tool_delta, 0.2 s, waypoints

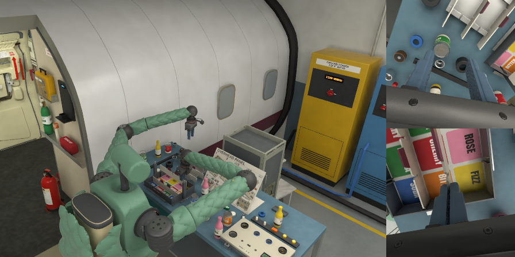R -38 1328 1819, -15 98 14, 71 0 70, 2. L 15 1175 2151, -1 100 0, -45 0 -89, 46. Base. Camera 1447, 1 46 89, 100 -3 0

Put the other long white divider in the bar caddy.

R496501520500500499498 L501500500500500499500 B500500500
